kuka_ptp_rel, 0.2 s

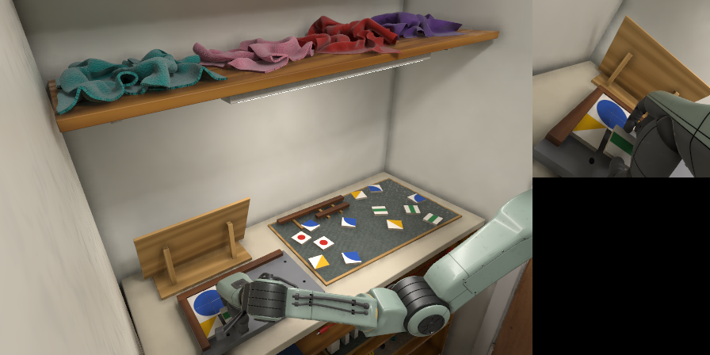R joints -72 42 72 -44 -91 58, 441 624 47, 20 0 -98, 98 6 20, 27, tips 22 25 129, 22 88 130, 8 54 76, -14 51 67. Torso joints 531. Camera -152 783 769, 79 -38 -48, -46 -89 -6

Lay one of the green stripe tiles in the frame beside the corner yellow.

PTP_REL {A1 -0.04, A2 0.15, A3 -0.42, A4 -0.02, A5 0.16, A6 0.20}
GRIP(12.4)
